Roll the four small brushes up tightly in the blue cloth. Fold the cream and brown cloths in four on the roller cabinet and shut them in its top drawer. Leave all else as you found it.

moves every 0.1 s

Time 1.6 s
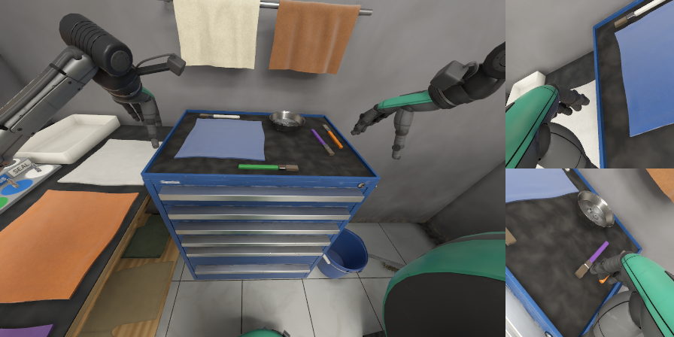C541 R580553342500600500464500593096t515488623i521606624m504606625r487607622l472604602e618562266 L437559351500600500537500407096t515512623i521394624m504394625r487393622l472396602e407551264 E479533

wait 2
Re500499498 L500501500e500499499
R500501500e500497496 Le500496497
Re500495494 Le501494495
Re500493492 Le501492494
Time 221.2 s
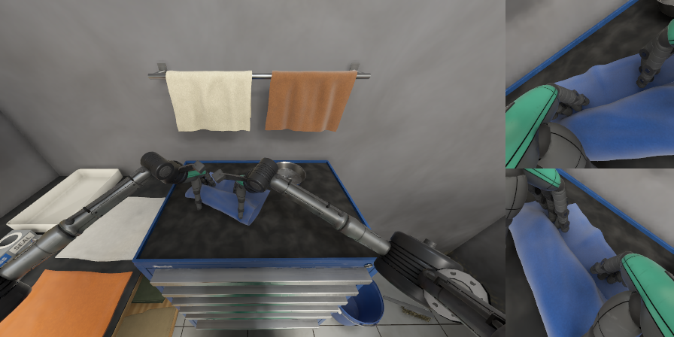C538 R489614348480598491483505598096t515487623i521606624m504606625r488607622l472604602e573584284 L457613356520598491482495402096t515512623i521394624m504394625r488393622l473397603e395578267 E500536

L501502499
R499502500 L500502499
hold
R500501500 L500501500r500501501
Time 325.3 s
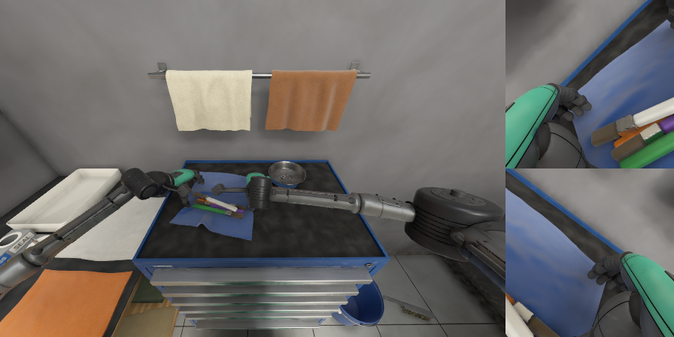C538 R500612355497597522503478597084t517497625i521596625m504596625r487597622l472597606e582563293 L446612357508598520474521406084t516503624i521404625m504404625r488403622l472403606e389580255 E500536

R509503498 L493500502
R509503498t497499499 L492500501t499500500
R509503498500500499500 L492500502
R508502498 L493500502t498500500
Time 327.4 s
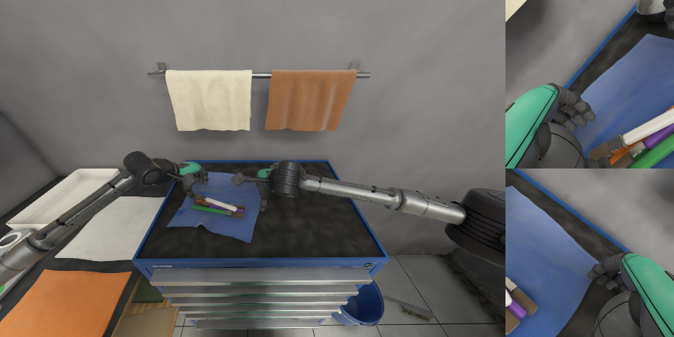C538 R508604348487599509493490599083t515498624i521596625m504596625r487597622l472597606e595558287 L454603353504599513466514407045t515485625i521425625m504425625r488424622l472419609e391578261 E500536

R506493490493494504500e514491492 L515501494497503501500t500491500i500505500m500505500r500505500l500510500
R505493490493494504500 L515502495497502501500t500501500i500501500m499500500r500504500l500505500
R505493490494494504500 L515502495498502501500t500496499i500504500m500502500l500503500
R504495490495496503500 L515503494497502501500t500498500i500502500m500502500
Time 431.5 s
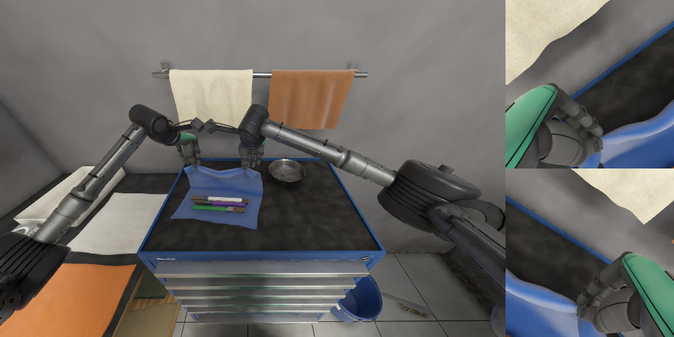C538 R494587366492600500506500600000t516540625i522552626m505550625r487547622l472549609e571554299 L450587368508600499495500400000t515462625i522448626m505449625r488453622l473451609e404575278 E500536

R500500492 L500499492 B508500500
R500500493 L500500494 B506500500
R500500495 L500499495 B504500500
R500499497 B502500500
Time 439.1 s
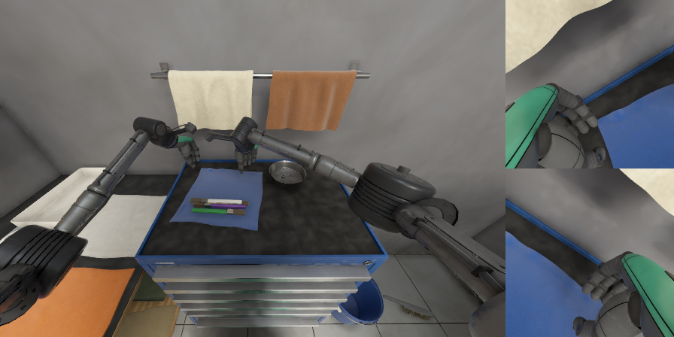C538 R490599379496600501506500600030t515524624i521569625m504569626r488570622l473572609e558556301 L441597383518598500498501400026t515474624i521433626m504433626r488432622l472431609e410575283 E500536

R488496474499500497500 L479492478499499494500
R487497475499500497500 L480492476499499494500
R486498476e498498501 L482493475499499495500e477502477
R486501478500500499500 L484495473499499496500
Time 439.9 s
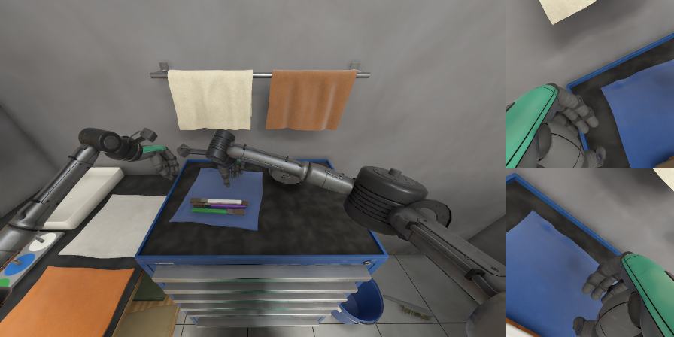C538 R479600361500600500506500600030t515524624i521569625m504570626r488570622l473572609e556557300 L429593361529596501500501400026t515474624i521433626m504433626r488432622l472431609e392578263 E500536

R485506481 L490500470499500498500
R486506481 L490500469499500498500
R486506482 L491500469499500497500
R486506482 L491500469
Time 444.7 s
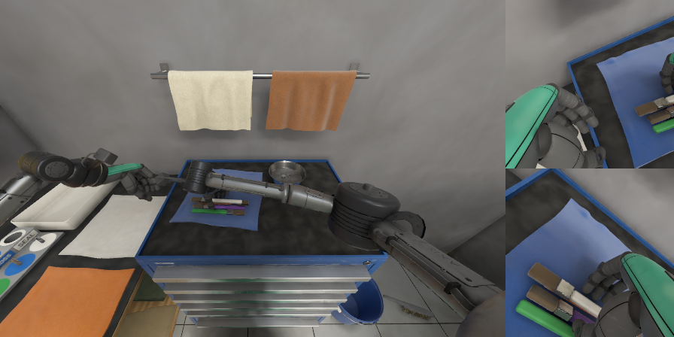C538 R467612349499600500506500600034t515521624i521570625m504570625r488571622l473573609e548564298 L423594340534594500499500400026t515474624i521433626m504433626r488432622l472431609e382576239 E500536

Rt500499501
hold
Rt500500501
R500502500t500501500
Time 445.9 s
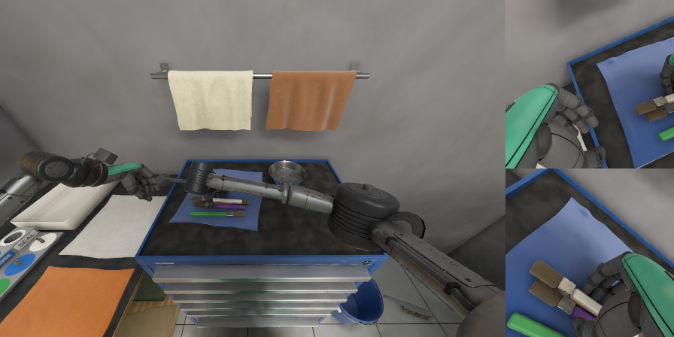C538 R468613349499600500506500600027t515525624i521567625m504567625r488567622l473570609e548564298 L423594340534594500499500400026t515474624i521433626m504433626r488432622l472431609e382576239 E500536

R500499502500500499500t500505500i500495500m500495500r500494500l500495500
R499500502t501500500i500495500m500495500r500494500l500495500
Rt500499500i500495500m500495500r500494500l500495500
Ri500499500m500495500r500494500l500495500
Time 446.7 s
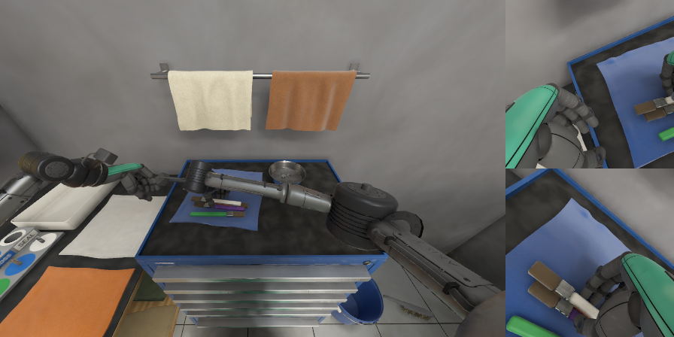C538 R467613350500600500506500600017t515528624i521560625m504560625r488557621l472559609e547564298 L423594340534594500499500400026t515474624i521433626m504433626r488432622l472431609e382576239 E500536

Rt500507499m500499500l500499500
Rt501508498i500496499
Rt501510498i500495499m500498500l500499500
Rt501511498m500497500l500499500
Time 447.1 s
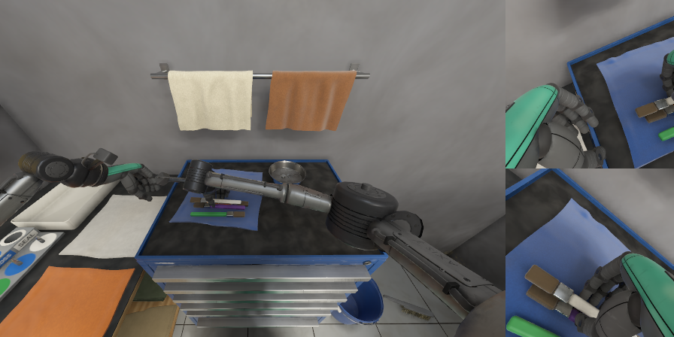C538 R467612350500600500506500600016t515529624i521559625m504560625r488557622l472558609e547564298 L423594340534594500499500400026t515474624i521433626m504433626r488432622l472431609e382576239 E500536

Rt501512497i499495499m500497499l500499500
hold
hold
hold
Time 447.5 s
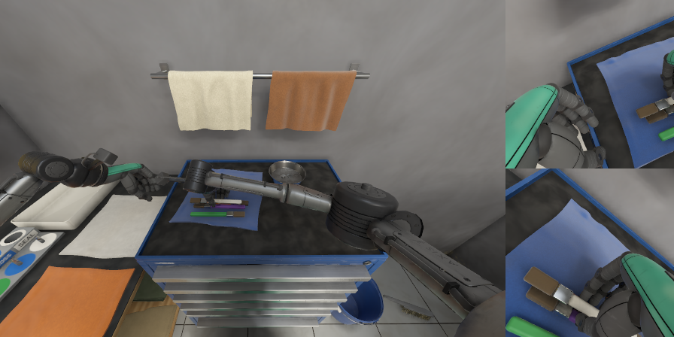C538 R467612350500600500506500600015t514529624i521558625m504560625r488557622l472557609e547564298 L423594340534594500499500400026t515474624i521433626m504433626r488432622l472431609e382576239 E500536

Rt502511497
hold
R501501500
R501499500
R501497500
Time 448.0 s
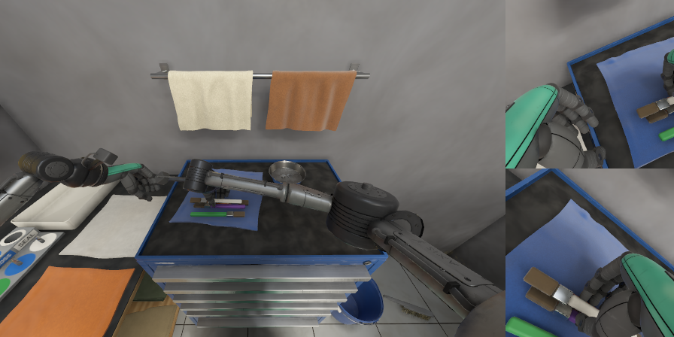C538 R467612350500600500506500600014t514530624i521558625m504560625r488557622l472557609e547564298 L423594340534594500499500400026t515474624i521433626m504433626r488432622l472431609e382576239 E500536

R501496500
R501494500t502512497i500495498m500496499l500498500
R501493500
R500492500t501508498i500493498r500498499
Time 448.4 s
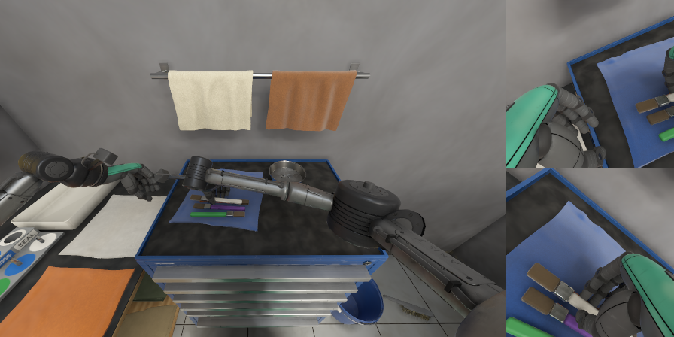C538 R468610350500600500506500600011t515533623i521559625m504558625r488557622l472555609e548563298 L423594340534594500499500400026t515474624i521433626m504433626r488432622l472431609e382576239 E500536

R500491500
R500490500
R500489499
R500489499t499508498
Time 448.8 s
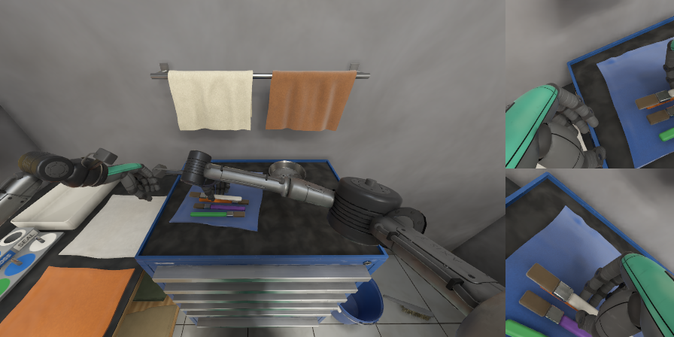C538 R468606350500600500506500600011t515532624i521558625m504558625r487556621l472555609e548562299 L423594340534594500499500400026t515474624i521433626m504433626r488432622l472431609e382576239 E500536

R500489499
R500490499
hold
R500497499
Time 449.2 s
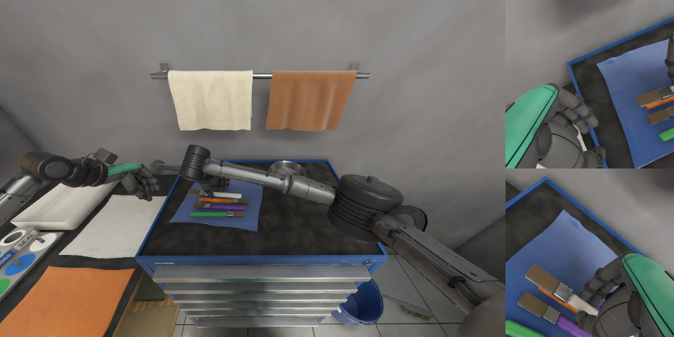C538 R468603350500600500506500600011t515532624i521558625m504558625r487556621l472555609e548561299 L423594340534594500499500400026t515474624i521433626m504433626r488432622l472431609e382576239 E500536

hold
hold
R503500500
R517500499 L503501499500500501500
R532499498e533501501 L506502499500501502500
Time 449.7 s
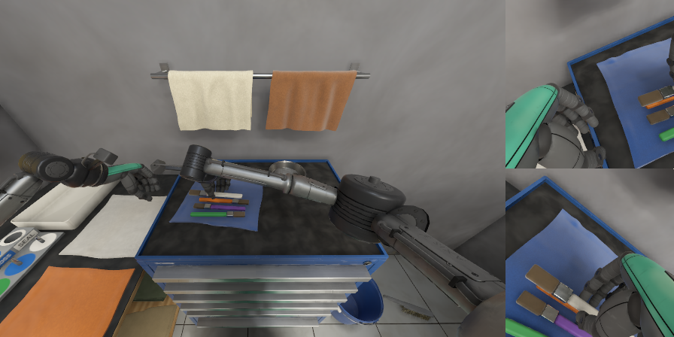C538 R470603349500600500506500600011t515532624i521558625m504558625r487556621l472555609e550561299 L423594340534594500499500400026t515474624i521433626m504433626r488432622l472431609e382576239 E500536

R541499498e541499500 L508502498500501503500
R543498498 L508502498500501504500
R542498497 L507502498500501504500
R541499497 L506502498500501503500
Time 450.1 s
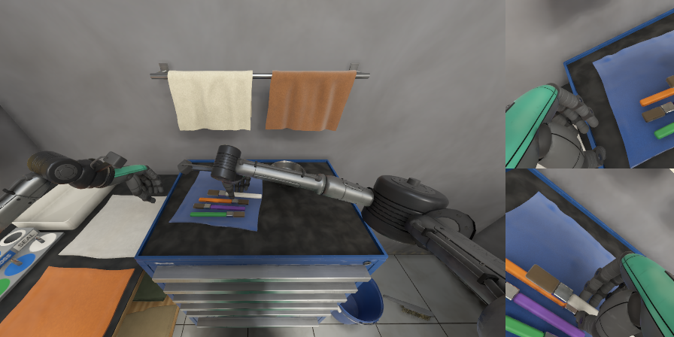C538 R486602348500600500506500600011t515532624i521558625m504558625r487556621l472555609e567561298 L426595339529596499498500400026t515474624i521433626m504433626r488432622l472431609e381575239 E500536

R540500497 L506503498501501503500
R541499498 L507503499501501503500
R540500498 L507503499500501503500
R539502498e536497486 L507502498500501503500
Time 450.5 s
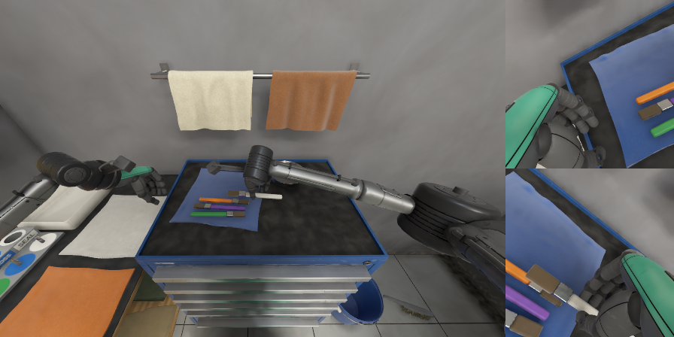C538 R503602347500600501506499600011t515532624i521558625m504558625r487556621l472555609e582562294 L428596338525597499496500400026t515474624i521433626m504433626r488432622l472431609e382575240 E500536

R537504497e534496485 L507502498500501503500
R536504497 L507503498500501503500
R535506497 L507503499500501503500
R534506498 L507503498500501503500
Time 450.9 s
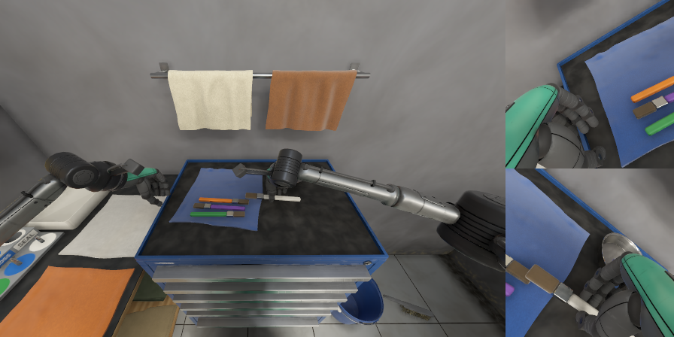C538 R518603346500600500506500600011t515532624i521558625m504558625r487556621l472555609e595561287 L431597338521598499495500400026t515474624i521433626m504433626r488432622l472431609e382575241 E500536

R534506498t498509497i500492497r500499500 L507502498500501503500
R535507498 L507502498500501503500
R534507497 L507503498500501503500
R531507497 L507503498500501503500
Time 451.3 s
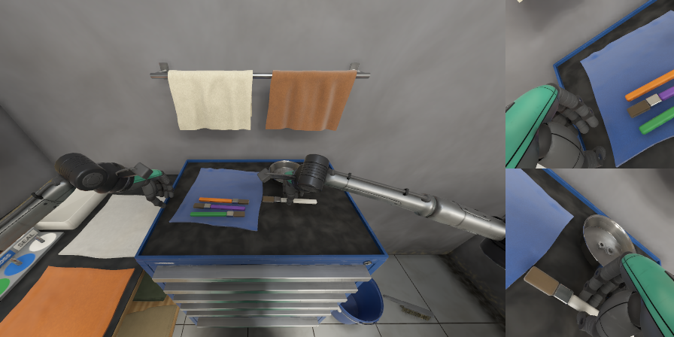C538 R532606345500600500506499600011t513532624i521557625m504558625r487557622l472555609e605560278 L433599337517599499494500400026t515474624i521433626m504433626r488432622l472431609e382576243 E500536

R525507498e517494483 L506503499500502503500
R518509499t500509498i499494498r501497499e512495488 L506503499500502503500
R511510500 L506503498501501503500
R505512500 L507503498501501503500
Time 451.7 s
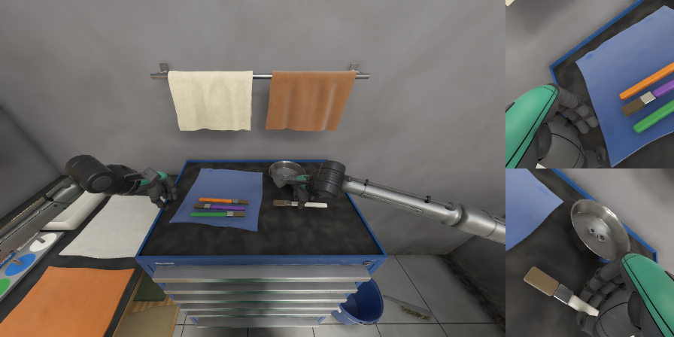C538 R540610345500600500506500600011t513531624i521557625m504558625r488557622l472555609e610559273 L436600336512599499492500400026t515474624i521433626m504433626r488432622l472431609e383576244 E500536

R503511500 L507502498500501503500
R502510500 L506502499500501503500
R502506500 L504502499
hold
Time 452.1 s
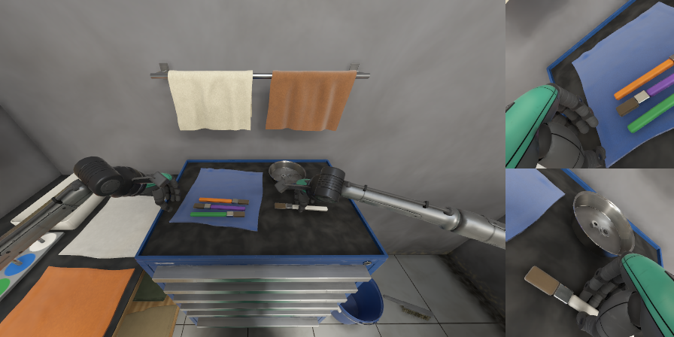C538 R541614345500600500506500600011t513531624i521557625m504558625r488556622l472555609e610560272 L438601336508600499491500400026t515474624i521433626m504433626r488432622l472431609e384577245 E500536

hold
hold
R500501500t501509498r500499499
R500502499500499501500
R500503499
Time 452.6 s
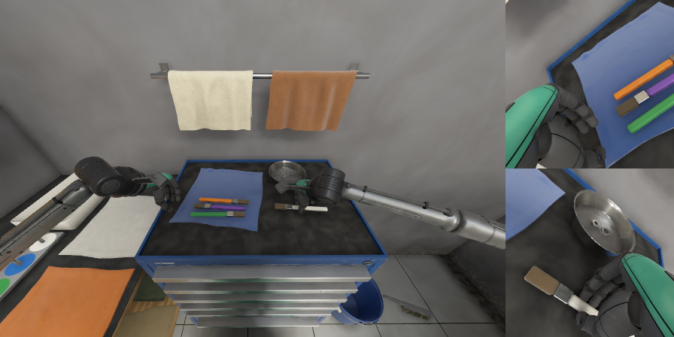C538 R541614345500600500505500600011t514532624i521557625m504558625r488557621l472555609e611560272 L438601336509600499491500400026t515474624i521433626m504433626r488432622l472431609e384577245 E500536

R500502499
R500503499
R499503499
R499502499499500500500
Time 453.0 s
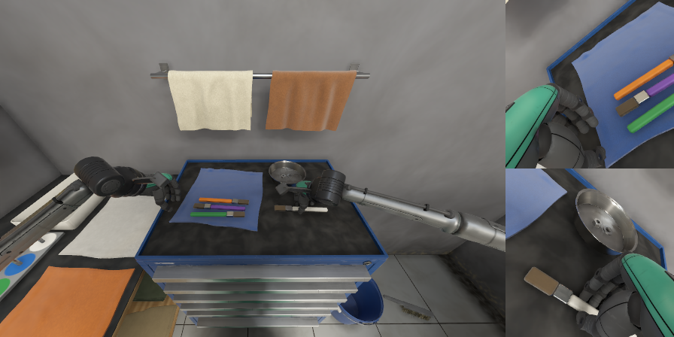C538 R541615344500600501505499600010t514532624i521557625m504558625r488557621l472555609e611560272 L438601336509600499491500400026t515474624i521433626m504433626r488432622l472431609e384577245 E500536

Rt501510497i499491497m500497499r500499500
R500501500
hold
hold
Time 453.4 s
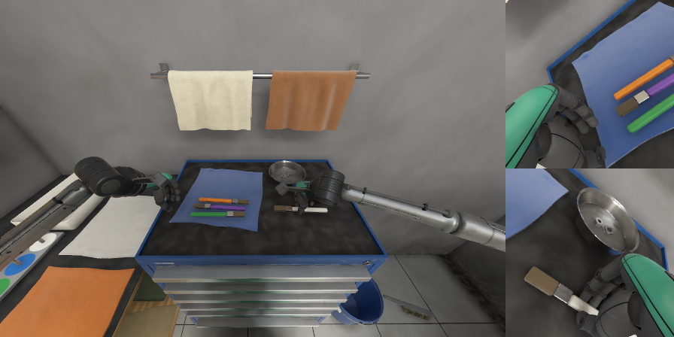C538 R540616344500600500505500600010t514532624i520557625m504557625r488557621l472555609e610560272 L438601336509600499491500400026t515474624i521433626m504433626r488432622l472431609e384577245 E500536

Rt501508498i500494498m500498500l500499500
Rt500503500i500498500m500499500r500499500
Rt500499500i500501500m500501500r500501500l500501500
Rt500499500i500501500r500502500l500502500
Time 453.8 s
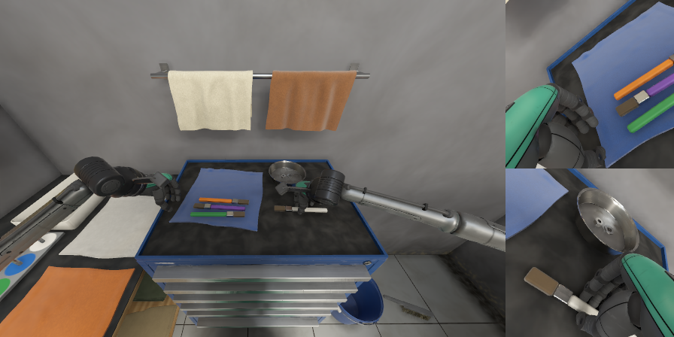C538 R540616344499600500505500600012t514531624i520557625m504558625r488557621l472555609e610560272 L438601336509600499491500400026t515474624i521433626m504433626r488432622l472431609e384577245 E500536

Rt500498500i500502500m500502500r500503500l500503500
Rt500498500i500503500m500503500r500503500l500504500
Rt500494500i500509500m500508500r500507500l500506500
Rt501490500i500513500m500509500r500509500l500511500
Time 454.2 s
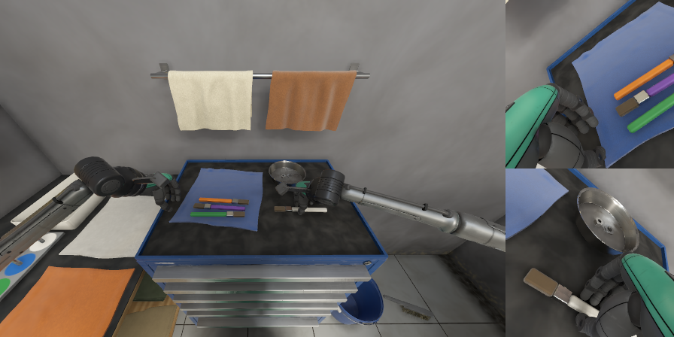C538 R540616344499600500505500600019t514528624i520562625m504563625r488563621l472560609e611560272 L438601336509600499491500400026t515474624i521433626m504433626r488432622l472431609e384577245 E500536

Rt502490500i500513500m500508500r500508500
Rt502491500i501511500r500505500l501509500
Rl500506500
Rt500501500i501503500
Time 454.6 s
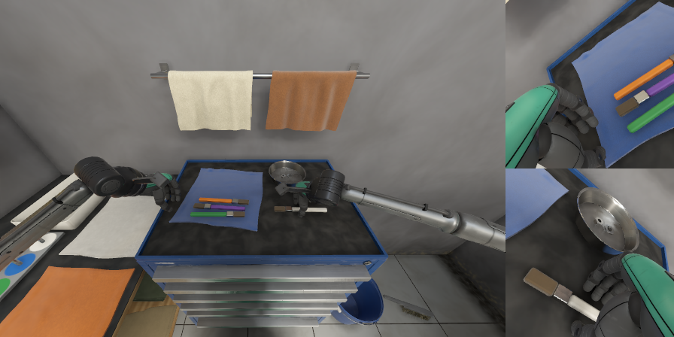C538 R540616344499600500505500600038t516518624i521574625m504569625r488570621l472571609e611560272 L438601336509600499491500400026t515474624i521433626m504433626r488432622l472431609e384577245 E500536

Rt500506500
Rt500511499i500497500m500499500
Rt500514498i499494500m500498500
hold
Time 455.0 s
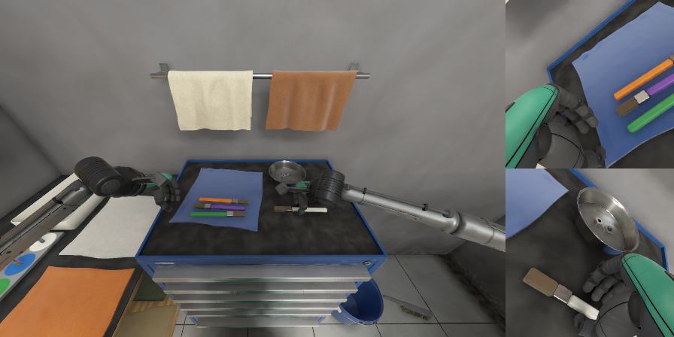C538 R540616344499600500505500600024t516530623i521571625m504568625r488570621l472572609e611560272 L438601336509600499491500400026t515474624i521433626m504433626r488432622l472431609e384577245 E500536

Rt500507499i500495500m500498500
Rt499493502i500499501m500502501
hold
hold
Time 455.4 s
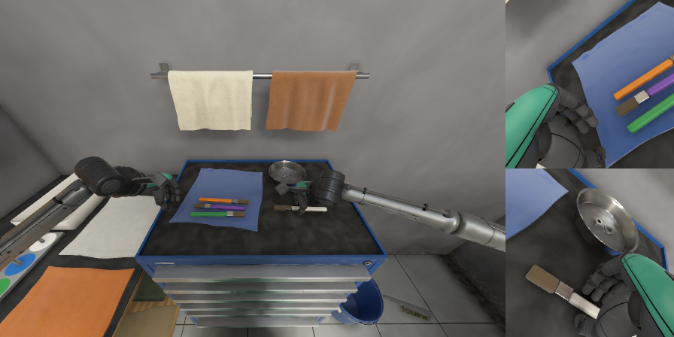C538 R540616344499600500505500600027t515526624i521569626m504568626r488570621l472572609e611560272 L438601336509600499491500400026t515474624i521433626m504433626r488432622l472431609e384577245 E500536

R500495500t500499500i500499500m500499500r500497500l500497500 L501501500t500499500i500501500m500501500r500501500l500501500
R499489500500501500500t501506499i500496499m500498499 L502502500
R498484500t501511498i500494499m500496499 L503503499
R496483499t501511498i500495499 L502503499
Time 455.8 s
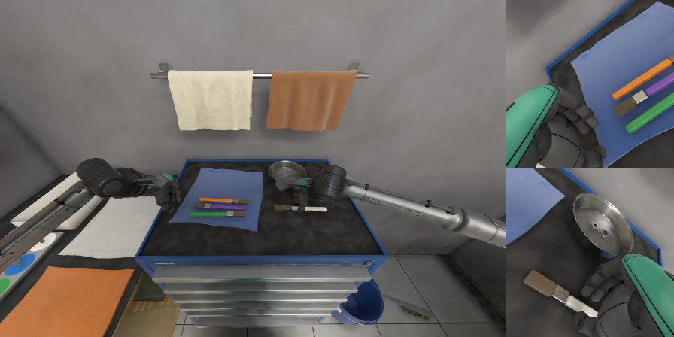C538 R540611344499600500506500600017t515533623i521565625m504566625r488567621l472569609e611559272 L439602336509600499491500400024t515473624i521434626m504434626r488433622l472431609e384577245 E500536

R492485497t500498500i501500500m501500500 L502503499
R486487495501500501500t500493502i500502501m500501501 L502503500
R480490493501501502500 L502503500
R474492491500502503500 L502503500
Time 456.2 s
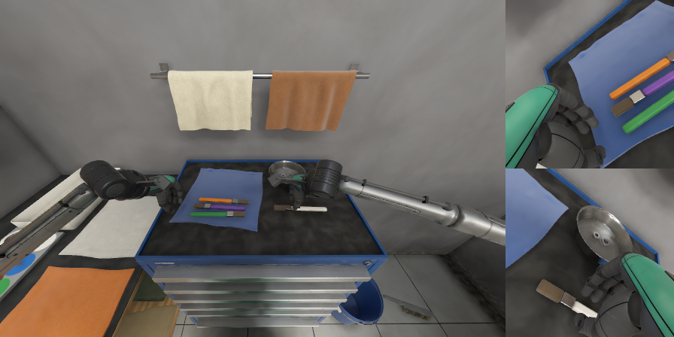C538 R534607342497600501507499600023t515528625i521566626m504566626r488567621l472569609e609559274 L439603336509600499491500400024t515473624i521434626m504434626r488433622l472431609e384578245 E500536

R470493490500502504500t500499500e486503514 L502503499
R469494489500501504500 L502503499
R469495489500501503500 L502503499
R470497488500501503500 L502503499
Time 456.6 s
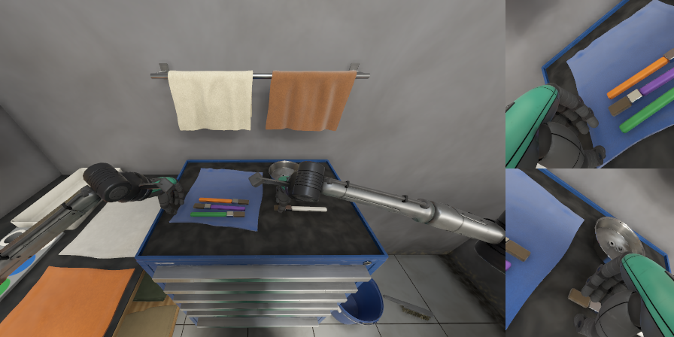C538 R521604338493600501509500600023t515528624i521566626m504566626r488567621l472569609e603561280 L440605335509600499491500400024t515473624i521434626m504434626r488433622l472431609e385579245 E500536

R471499489 L502503499
R472502490 L502502499
R472503491 L502502500
R472504491e479505513 L502502500
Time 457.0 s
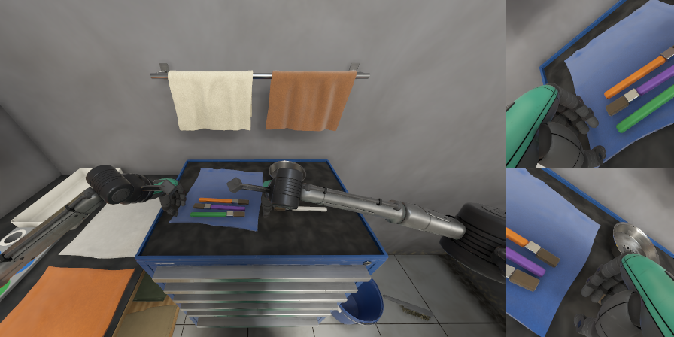C538 R509605334491600501509500600023t515528624i521566626m504566626r488567621l472569609e595565285 L441606335508600499491500400024t515473624i521434626m504434626r488433622l472431609e385579245 E500536

R473504491 L502503500
R474504491 L502503499
R473504491 L502503499
R475504491 L502502499
